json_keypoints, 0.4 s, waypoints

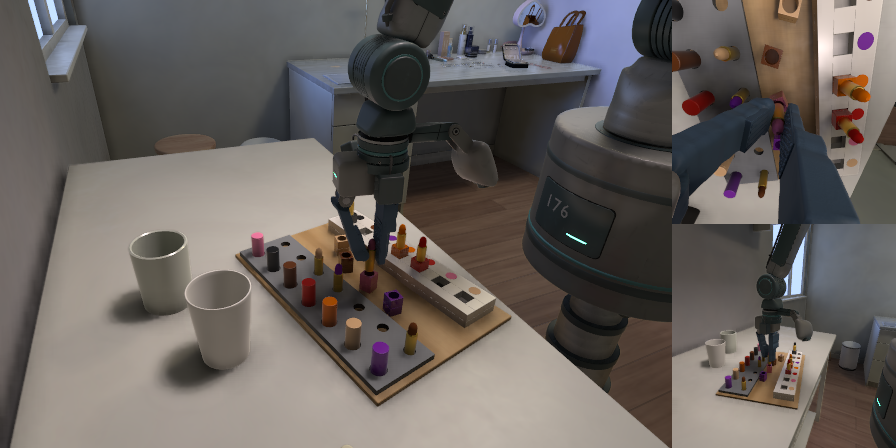R 523 5 71, -1 0 -100, -99 12 2, 12. Base. Camera 765 482 419, -31 -81 -50, -94 34 3
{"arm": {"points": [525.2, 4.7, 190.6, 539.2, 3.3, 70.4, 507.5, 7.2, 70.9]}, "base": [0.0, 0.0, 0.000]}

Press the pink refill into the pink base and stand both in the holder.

{"arm": {"points": [525.6, 3.5, 158.4, 532.4, 3.2, 38.2, 512.3, 5.7, 38.7]}, "base": [0.1, 0.0, 0.000]}
